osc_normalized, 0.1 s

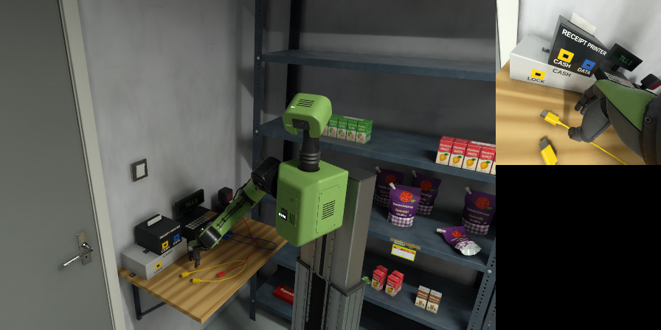R 241 -448 61, 7 -8 -99, -14 -99 7, 36, tips 15 22 124, 21 72 125, 4 72 125, -13 73 121. Base. Camera 855 749 1057, -56 -74 -38, -80 60 1

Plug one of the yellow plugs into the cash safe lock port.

[0.011, -0.002, -0.004, 0.000, 0.000, 0.000, 0.26, 0.000, 0.000, 0.000, 0.000, 0.000, 0.000, 0.000, 0.000, 0.000, 0.000, 0.000, 0.000, 0.000, 0.000, 0.000]
